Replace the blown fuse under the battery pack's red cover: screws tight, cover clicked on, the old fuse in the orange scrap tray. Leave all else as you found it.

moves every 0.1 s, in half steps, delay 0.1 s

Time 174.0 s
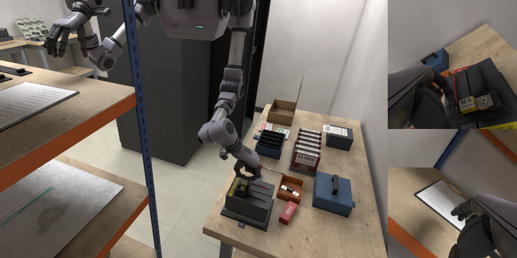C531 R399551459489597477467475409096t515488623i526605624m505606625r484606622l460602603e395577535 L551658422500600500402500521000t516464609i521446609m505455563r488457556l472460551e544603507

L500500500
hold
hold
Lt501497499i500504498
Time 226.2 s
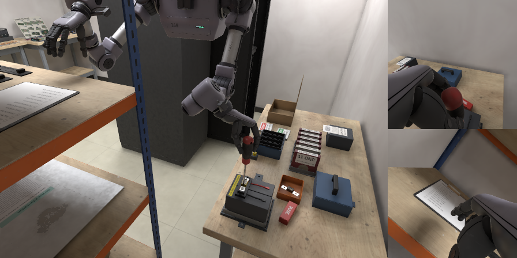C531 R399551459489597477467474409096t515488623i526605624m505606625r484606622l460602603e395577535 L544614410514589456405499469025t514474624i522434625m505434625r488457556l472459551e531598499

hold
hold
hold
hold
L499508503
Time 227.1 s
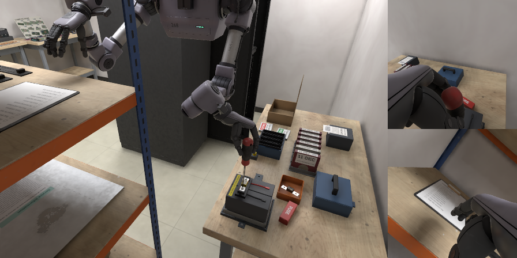C531 R399551459489597477467475409096t515488623i526605624m505606625r484606622l460602603e395577535 L544617411514589456405500469025t515474624i522434625m505435625r488457556l472459551e531598499

L502514499500508500500
L506510500500548500500
L511508503502592499500
L514506506502616499500
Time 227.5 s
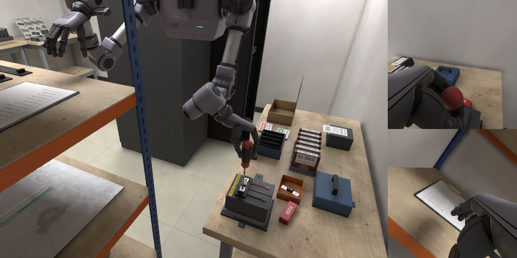C531 R399551459489597477467474409096t515488623i526605624m505606625r484606622l460602603e395577535 L544619410508589455402499482025t516474624i522434625m505435625r488457556l472459551e534600503

L513506502500622500500
L511506496500622500500
L509506495500622500500
L506506494500620500500
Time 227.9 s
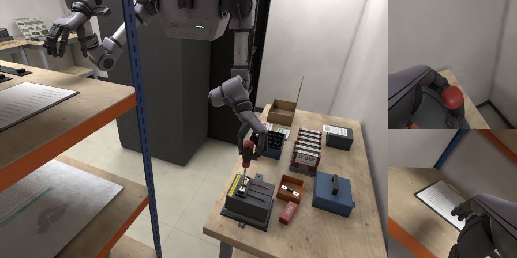C531 R399551459489597477467475409096t515488623i526605624m505606625r484606622l460602603e395577535 L546619411472589464420500561025t517474624i522434625m505435625r488457556l472459551e559604518

L504506494500614500500t502463484m500515493
L503506495503608501500
L504506494503606501500
L504506492503604501500
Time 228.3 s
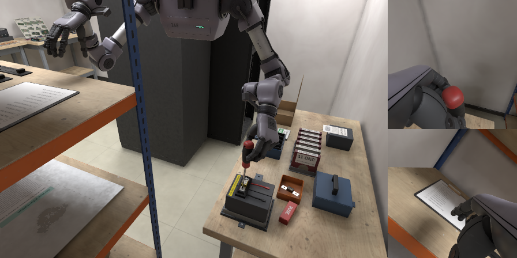C531 R399551459489597477467474409096t515488623i526605624m505606625r484606622l460602603e395577535 L546619410455589495489500599025t517474624i522434625m505436624r488457556l472459551e598589512

L501506491503602501500
L498506492501596502500t500463485
L496504499501564502500
hold
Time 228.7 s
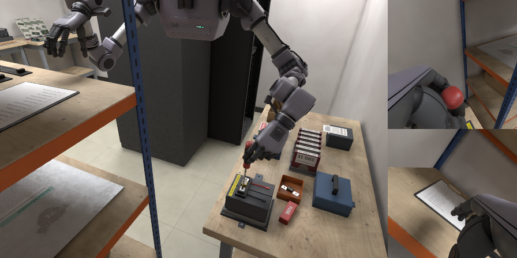C531 R399551459489597477467474409096t515488623i526605624m505606625r484606622l460602603e395577535 L546619409463589526557499582025t518474624i522434624m505436624r488457556l472459551e602579494

L499504504500508500500
hold
hold
L501502504502484499500
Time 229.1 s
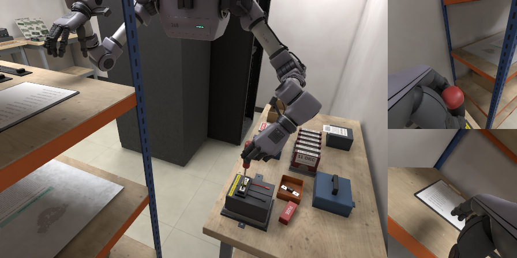C531 R399551459489597477467474409096t515488623i526605624m505606625r484606622l460602603e395577535 L546619409466589530566500575025t518474624i522434624m505436624r488457556l472459551e599579491

L502500506500468500500t498463484
L502498508500466500500
L502496506500472500500
L501494502500476500500
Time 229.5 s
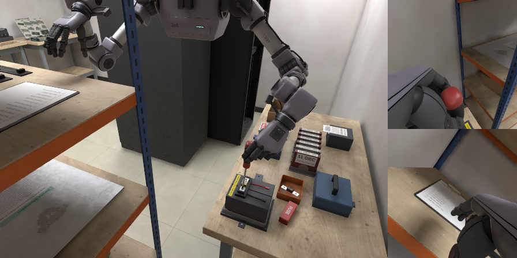C531 R399551459489597477467475409096t515488623i526605624m505606625r484606622l460602603e395577535 L546619410461589524552499585025t513473624i522434625m505434625r488457556l472459551e604578496

L498492501498478501500t505464485m500518492
L498484501498486501500
L501480502500488500500t508465485
L504480507499460498500
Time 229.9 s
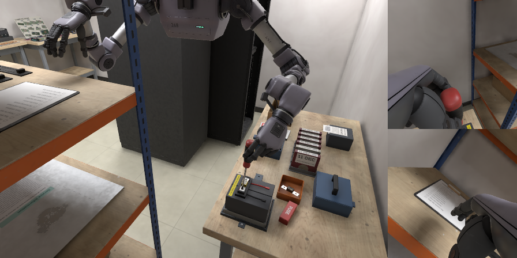C531 R399551459489597477467474409096t515488623i526605624m505606625r484606622l460602603e395577535 L546617410458589518539500592025t511473624i522434625m505433625r488457556l472459551e607577499

L504482513499428498500
L502488525500406500500
L503490528499398503500
L506494532498392501500
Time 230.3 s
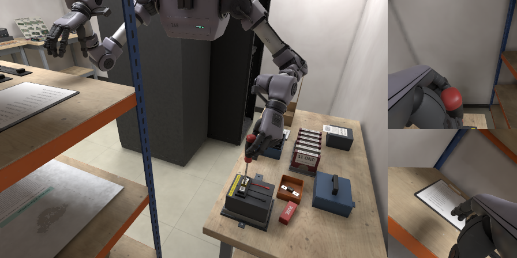C531 R399551459489597477467475409096t515488623i526605624m505606625r484606622l460602603e395577535 L547613412455589500497499600025t512473624i522434625m505433625r488457556l472459551e606582509

L507498535498390501500t507464485
L503500537500392500500
L503502537502392499500
L500504532501392497500
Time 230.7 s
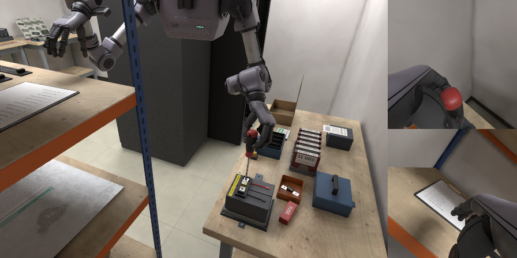C531 R399551459489597477467474409096t515488623i526605624m505606625r484606622l460602603e395577535 L549612417467589467429499570025t513473624i522434625m505434625r488457556l472459551e572602522

L497504524501394497500
L493506517502394499500
L493506511502396499500
L491504505501426497500t507464485
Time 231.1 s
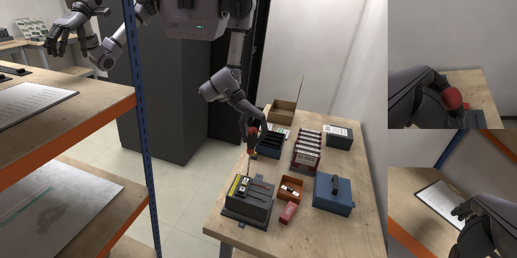C531 R399551459489597477467474409096t515488623i526605624m505606625r484606622l460602603e395577535 L550613422498589454400499502025t513473624i522434625m505434625r488457556l472459551e541604517

L496500501501466497500
hold
hold
L498500501
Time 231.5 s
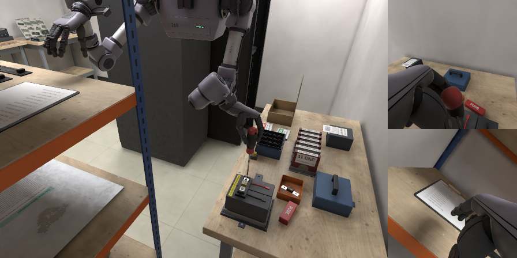C531 R399551459489597477467474409096t515488623i526605624m505606625r484606622l460602603e395577535 L550614423515589456405500469025t515473624i522434625m505434624r488457556l472459551e535602509

hold
hold
hold
L506506500501548502500
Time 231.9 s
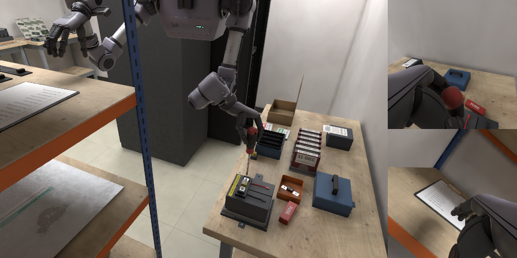C531 R399551459489597477467474409096t515488623i526605624m505606625r484606622l460602603e395577535 L550614423514589456405500469025t515474624i522434625m505434624r488457556l472459551e535602509

L512510498501598502500
L516512503500622500500
L512508498497614499500
L506506498497576499500
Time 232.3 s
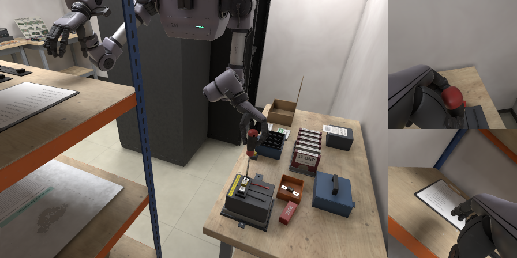C531 R399551459489597477467475409096t515488623i526605624m505606625r484606622l460602603e395577535 L551616423485589458405499532025t515474624i522434625m505434624r488457556l472459551e548605522

L503508501
L496512499
L499514498500508500500
L505510496500544500500
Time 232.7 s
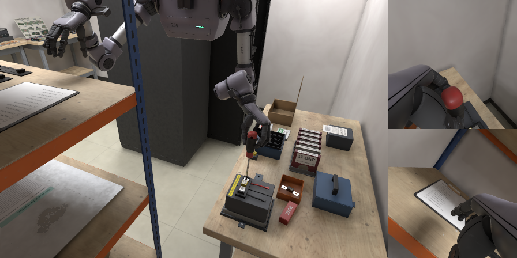C531 R399551459489597477467474409096t515488623i526605624m505606625r484606622l460602603e395577535 L551618423475589461416500554025t516474624i522434625m505435624r488457556l472459551e562605528

L509508495500582500500
L510506497502600499500m500516494
L505506496502604499500
L503506497503600501500
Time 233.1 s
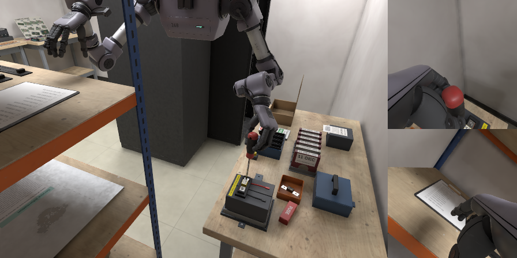C531 R399551459489597477467475409096t515488623i526605624m505606625r484606622l460602603e395577535 L551618422459589480458501591024t517474624i522434625m505435624r488457556l472459551e592595527

L503506497503590501500
L503506495503582501500
L503506495502578499500
L503506495502578499500t502463485
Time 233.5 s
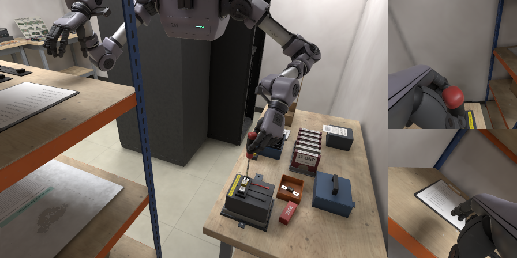C531 R399551459489597477467474409096t515488623i526605624m505606625r484606622l460602603e395577535 L551618422456589509519500598025t517474624i522434625m505435624r488457556l472459551e620567513

L500508494502580499500
L496506495502590499500
L493506498502604499500
L489506499503612501500
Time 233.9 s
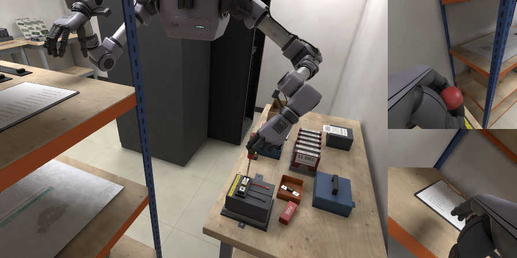C531 R399551459489597477467474409096t515488623i526605624m505606625r484606622l460602603e395577535 L552618421470590533572499570024t517474624i522434624m505435624r488457556l472459551e616567499

L487506500503610501500
L488504502503576501500
L493504504502534499500
Lt502463484
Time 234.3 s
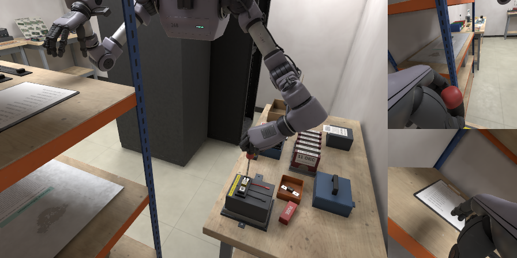C531 R399551459488597477467474409096t515488623i526605624m505606625r484606622l460602603e395577535 L551618420493589545599500515025t516474624i522434625m505435624r488457556l472459551e590578480

hold
hold
hold
L503496503500468500500
